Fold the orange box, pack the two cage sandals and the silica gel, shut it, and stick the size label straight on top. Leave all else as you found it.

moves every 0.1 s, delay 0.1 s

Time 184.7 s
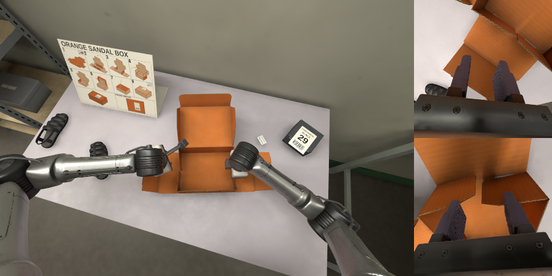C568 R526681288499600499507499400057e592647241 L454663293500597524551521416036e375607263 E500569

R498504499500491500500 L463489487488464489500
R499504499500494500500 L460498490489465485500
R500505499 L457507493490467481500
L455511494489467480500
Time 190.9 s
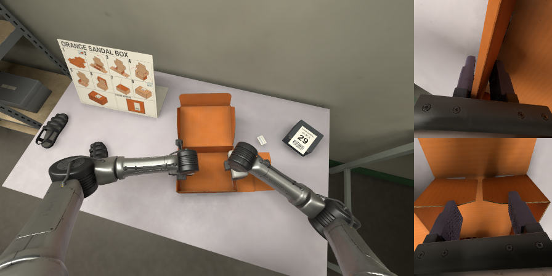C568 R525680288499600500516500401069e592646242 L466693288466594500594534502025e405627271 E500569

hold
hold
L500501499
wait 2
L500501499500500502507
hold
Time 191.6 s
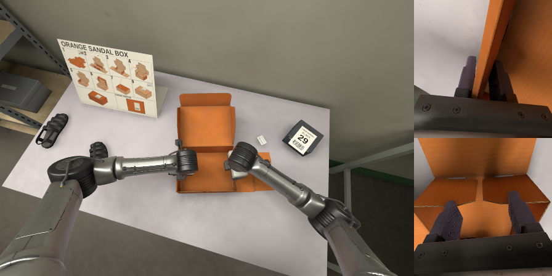C568 R525680288499600500516500401069e592646242 L466693288468595500595532502022e404627271 E500569

hold
hold
L500501499500500502507
L500502499
L500504499
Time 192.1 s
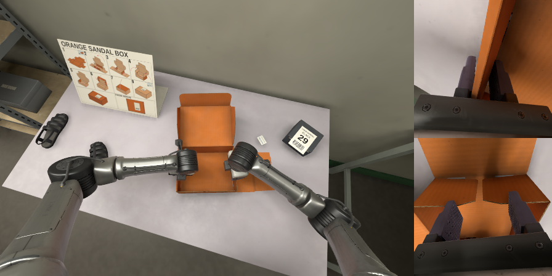C568 R525680288499600500516500401069e592646242 L466693288467594500594533502023e404627271 E500569

L500505499
L500507499500500502507
L500508499
L500510499500500501507
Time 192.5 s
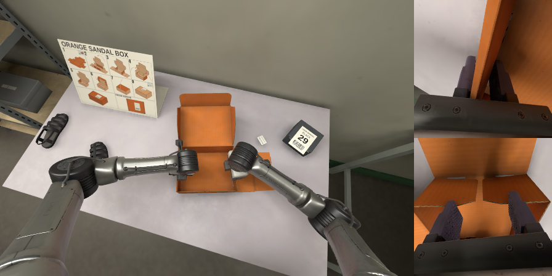C568 R525680288499600500516500401069e592646242 L466694288467594500594533502024e405627271 E500569

L500511499
L500511499
L500510499500500501507
hold
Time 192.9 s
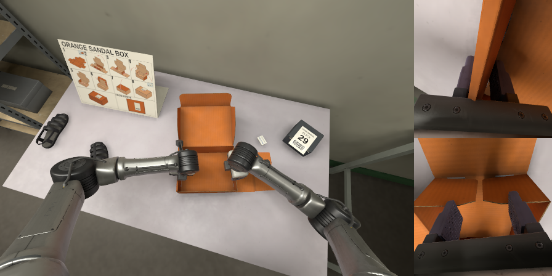C568 R525680288499600500516500401069e592646242 L466695288466594500594534502025e405628270 E500569

hold
R502504498 L500502499500500499490e498498502
R503500498500500499460 L501496499500500496500
R509491498500500499460 L502494499501500492500
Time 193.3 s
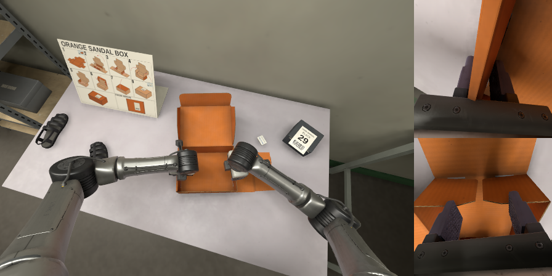C568 R526679288500600500516500401071e592646242 L466694288469595500595531502023e404626271 E500569

R517483499500498500460 L502497499501500488490
R529482501500490500460e530482501 L503500500500500487490
R539488502500480500460 L503501501500500486491
R543498502500471500460 L504501500501500486493
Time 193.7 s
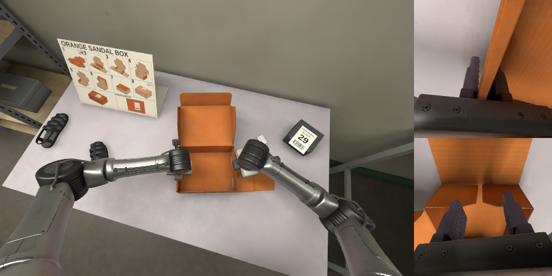C568 R534674288500600500526500403051e599643242 L467693288485599500599515502013e398626268 E500569

R543506501500466500460 L503502499501500488494
R542509500500463500462 L501504499500500493500
R542509502500463500500 L501507500
R542509503500463500500 L501505501
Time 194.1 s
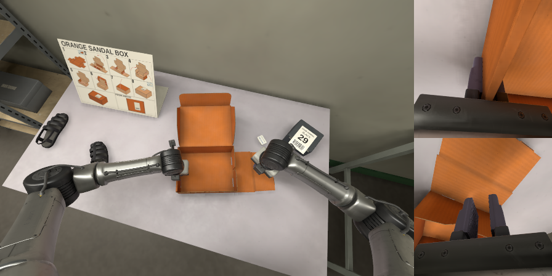C568 R553676288500600500569500428015e616631240 L468694287500600500600500502006e392625264 E500569

R542509502500463500500
R543509501500463500500
R541508502500464500500
R534506502500470500500
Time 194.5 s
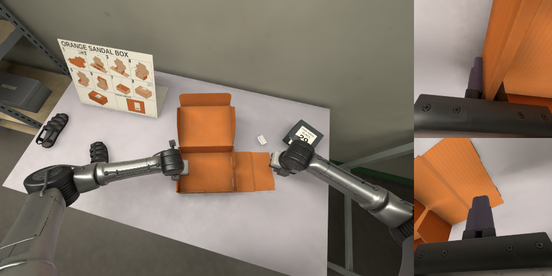C568 R573680289500600500598500481000e631616235 L468694287500600500600500502006e393626264 E500569

R524504501500478500500
R513502501500488500500
hold
hold
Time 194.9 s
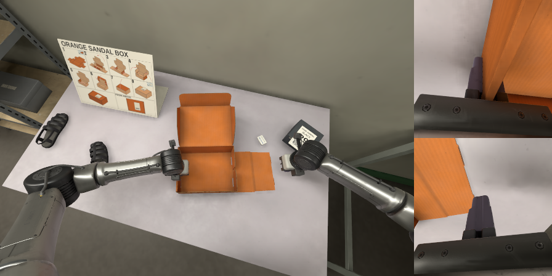C568 R579681289499600500600501502000e634612233 L468694287500600500600500502006e393626264 E500569

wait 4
R501499501
hold
hold
hold
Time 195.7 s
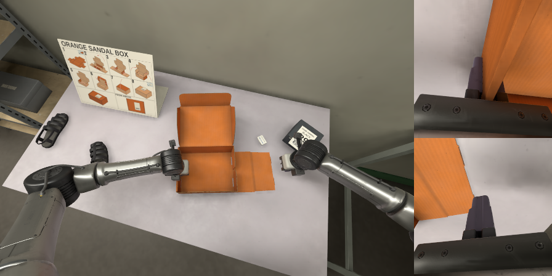C568 R579681290500600500600500502000e634612233 L468694287500600500600500502006e393626264 E500569

R499509500
R497519500
R495531499
R494536499
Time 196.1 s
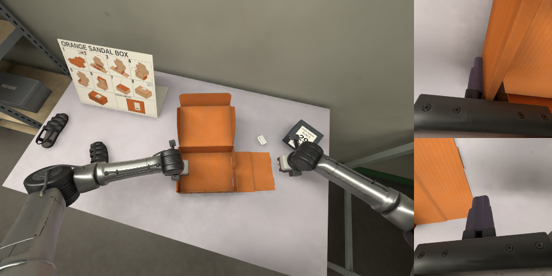C568 R578689290500600500600500502000e632616234 L468694287500600500600500502006e393626264 E500569

R495533499e489515503
R496524500
R498515501
R499510499
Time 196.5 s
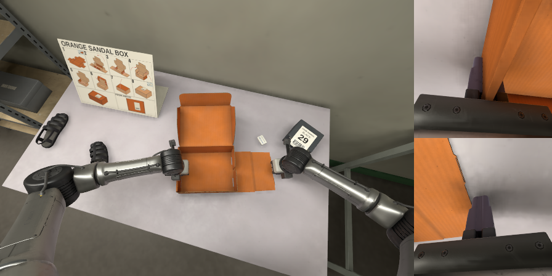C568 R576700289500600499600500502000e628621235 L468694287500600500600500502006e393625264 E500569

R498506500
R495502500
R490501500
R487501500
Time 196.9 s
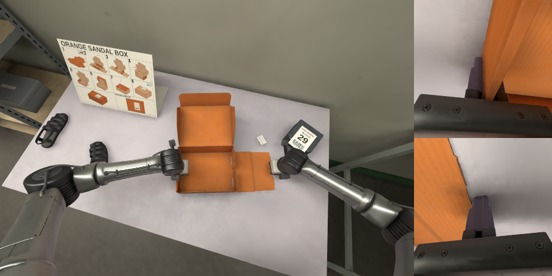C568 R574701289500600500600500501000e626623235 L468694288500600500600500502006e392625264 E500569

R489501500
R488500500
R488496500
R489491500500500503500
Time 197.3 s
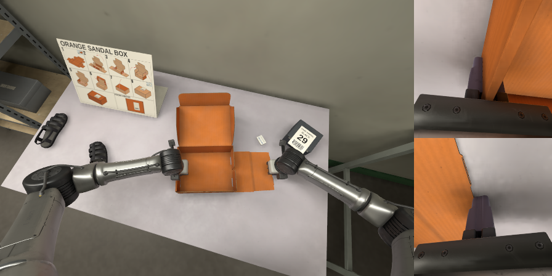C568 R573700289502600500600498501000e625623235 L467694288499600501600501502006e392625264 E500569

R491486499500500507500
R490483499500499512500
R489482499500499517500
R487482499500500519500
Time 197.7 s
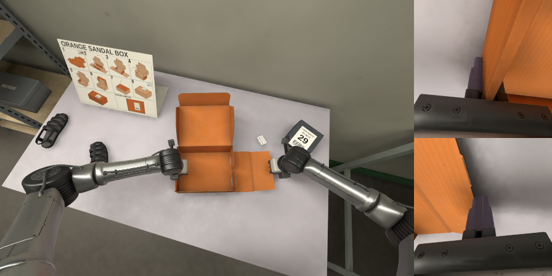C568 R571694289488599500599512502000e629619234 L467694288500600501600500502006e392625264 E500569

R483483499500500520500
R478485498499500521500
R471489498499500520500
R467495498500500518500
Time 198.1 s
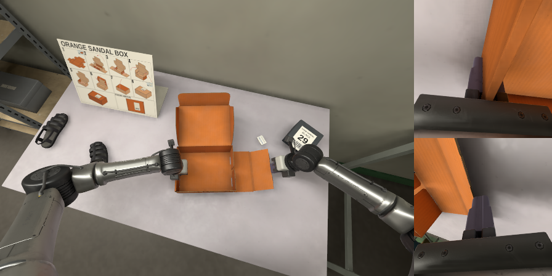C568 R564687289461592499592539501000e632617231 L467694288500600501600500502006e392625264 E500569

R474506499500500516500
R484515499500500513500
R485519499500500510500
R484515499499500508520
